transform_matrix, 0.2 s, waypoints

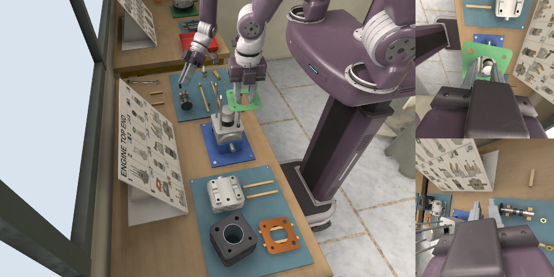R 515 -210 159, 55 49 -67, 30 -87 -39, 20. L 368 89 288, 0 1 -100, 99 -13 0, 32. Base. Camera 587 657 787, -12 -65 -75, -98 21 -2
right matrix: 0.778 0.296 0.555 0.515 -0.017 -0.872 0.489 -0.210 0.628 -0.390 -0.673 0.159; gripper: 0.020
left matrix: 0.134 0.991 0.003 0.368 0.991 -0.134 0.012 0.089 0.012 0.001 -1.000 0.288; gripper: 0.032
base: 0.000 0.000 0.000

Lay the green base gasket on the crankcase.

right matrix: 0.798 0.326 0.508 0.499 -0.072 -0.784 0.617 -0.184 0.599 -0.528 -0.602 0.156
left matrix: 0.082 0.997 -0.007 0.379 0.997 -0.082 0.004 0.042 0.003 -0.007 -1.000 0.294; gripper: 0.035
